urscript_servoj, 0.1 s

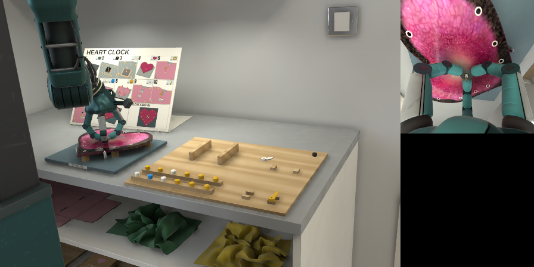R joints -50 22 76 -36 -81 -115, 421 305 900, -1 0 -100, -97 26 1, 19, tips 0 -19 136, 15 9 135, -15 9 135. Torso joints 800. Base. Camera -411 -641 1314, 77 55 -32, 56 -82 -7
servoj([-0.8650, 0.3795, 1.3280, -0.6227, -1.4055, -2.0019])
rq_move(222)
set_thumb([0.000, -0.019, 0.136])
set_index([0.015, 0.009, 0.135])
set_middle([-0.015, 0.009, 0.135])
set_torso([0.800])
set_base([0.000, 0.000, 0.0000])

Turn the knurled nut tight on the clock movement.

servoj([-0.8787, 0.4908, 1.1462, -0.6919, -1.6494, -1.5786])
rq_move(248)
set_thumb([0.000, -0.010, 0.130])
set_index([0.005, 0.003, 0.128])
set_middle([-0.005, 0.003, 0.128])
set_base([0.000, 0.000, -0.0001])
